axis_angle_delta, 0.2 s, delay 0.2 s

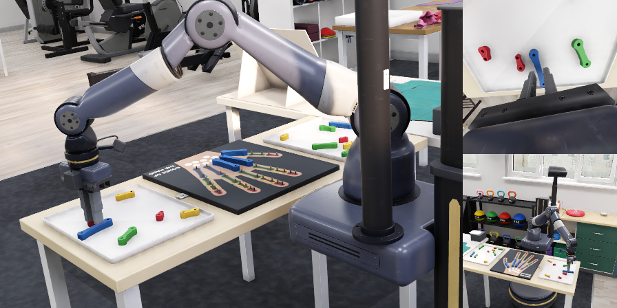R 463 447 841, 0 0 -100, -97 -23 0, 18. Base. Camera -728 968 1375, 75 -57 -32, -63 -77 -10

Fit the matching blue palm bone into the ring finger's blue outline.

position: 0.0 0.0 -1.9
base: 0.0 0.0 0.0
